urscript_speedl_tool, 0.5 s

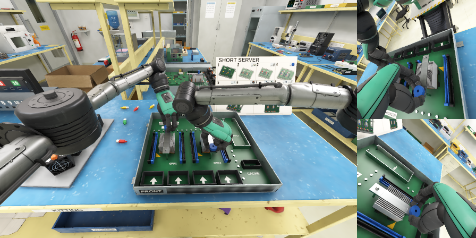R 119 351 304, -1 100 1, 100 1 4, 17, tips 15 29 124, 24 59 125, 6 63 125, -10 43 56, -22 42 51. L -44 350 404, 0 100 1, -54 -1 84, 18, tips 16 -30 124, 24 -64 125, 7 -62 125, -10 -43 56, -22 -42 51. Base. Camera 434, 0 61 79, 100 0 0

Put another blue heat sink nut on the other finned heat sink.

speedl(in_tool([-0.001, -0.003, -0.004, 0.02, 0.00, -1.76]), a=5) # right
rq_move(190) # right
set_thumb([-0.003, -0.029, 0.007]) # right
set_index([0.003, 0.021, 0.005]) # right
set_middle([0.000, 0.019, 0.004]) # right
set_ring([0.000, 0.000, 0.000]) # right
set_little([0.000, 0.000, 0.000]) # right
speedl(in_tool([-0.003, -0.005, -0.003, 0.00, 0.01, -1.77]), a=5) # left
rq_move(186) # left
set_thumb([0.001, 0.027, 0.007]) # left
set_index([0.002, -0.021, 0.004]) # left
set_middle([0.000, -0.015, 0.004]) # left
set_ring([0.000, 0.000, 0.000]) # left
set_little([0.000, 0.000, 0.000]) # left
set_base([0.000, 0.000, 0.000])
